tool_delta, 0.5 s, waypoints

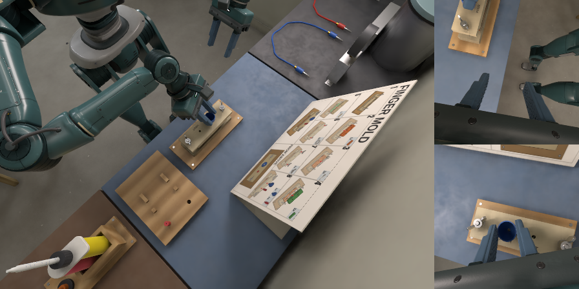R -32 573 294, 46 88 -13, -29 1 -96, 29. L -3 522 500, -33 87 -37, -74 0 67, 56. Base. Camera 672, -2 94 34, 100 2 0

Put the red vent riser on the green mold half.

R500500500500500500516 L500500500
